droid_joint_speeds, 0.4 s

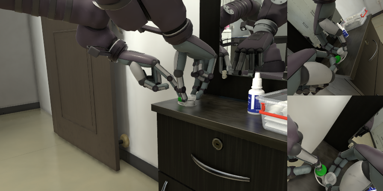R joints 44 28 37 101 -80 31 60, 675 -428 650, 2 2 -100, 94 -34 2, 23, tips 14 23 139, 24 61 141, 7 60 140, -9 36 58, -23 34 52. L joints -44 74 -20 42 47 38 -57, 680 -319 625, 10 -25 -96, -39 88 -27, 0, tips 35 -89 105, 30 -117 140, 5 -31 67, -9 -29 61, -21 -31 56. Torso joints 180. Camera 92 -680 789, 81 54 -21, 55 -84 -4

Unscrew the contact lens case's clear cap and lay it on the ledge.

[0.00, -0.07, -0.02, 0.01, 0.04, 0.06, 0.07, 0.93, 0.000, 0.000, 0.000, 0.000, 0.000, 0.000, 0.000, 0.000, 0.000, 0.000, 0.000, 0.000, 0.000, 0.000, 0.000, 0.00, 0.00, 0.00, 0.00, 0.00, 0.00, 0.00, 1.00, 0.000, 0.000, 0.000, 0.000, 0.000, 0.000, 0.000, 0.000, 0.000, 0.000, 0.000, 0.000, 0.000, 0.000, 0.000, 0.000]
